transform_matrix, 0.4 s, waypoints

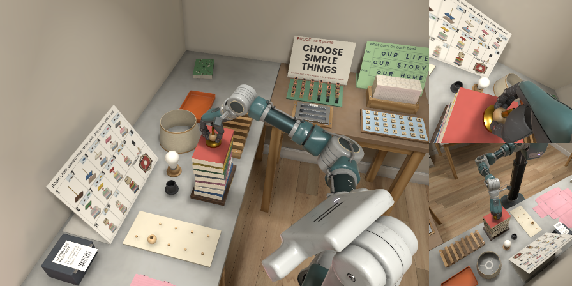R 568 -492 254, -1 0 -100, 100 -9 -1, 22, tips 15 27 124, 23 63 125, 6 66 125, -10 43 56, -22 41 51. Base. Camera 103 239 1054, 38 -61 -69, -85 -52 -1
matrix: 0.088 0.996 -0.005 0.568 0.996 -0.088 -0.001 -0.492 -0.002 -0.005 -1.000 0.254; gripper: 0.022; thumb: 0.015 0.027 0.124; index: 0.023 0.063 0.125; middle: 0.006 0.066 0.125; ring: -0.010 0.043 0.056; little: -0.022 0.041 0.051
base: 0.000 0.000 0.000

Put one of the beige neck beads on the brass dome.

matrix: 0.089 0.996 -0.006 0.569 0.996 -0.089 -0.001 -0.492 -0.002 -0.005 -1.000 0.256; gripper: 0.023; thumb: 0.015 0.026 0.124; index: 0.023 0.064 0.125; middle: 0.007 0.067 0.125; little: -0.021 0.041 0.051
